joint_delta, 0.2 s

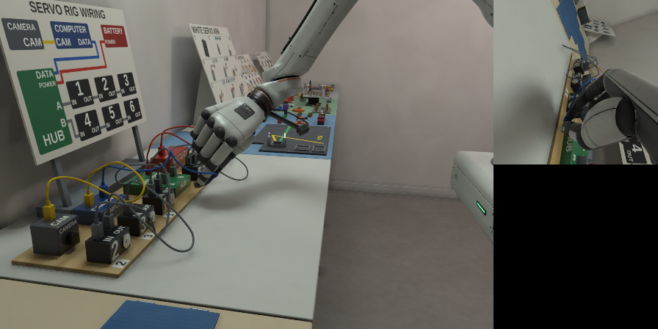R joints 27 42 101 -83 -68 20, 693 -93 57, 59 9 -80, 10 98 18, 0, tips 31 59 175, 32 87 178, 8 53 98, -14 52 85, -30 52 79. Torso joints 584. Base. Camera 402 775 344, 21 -94 -28, -98 -22 1

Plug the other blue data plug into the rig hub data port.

R491534419418467570501t502514495i498486495r500499501l501500500
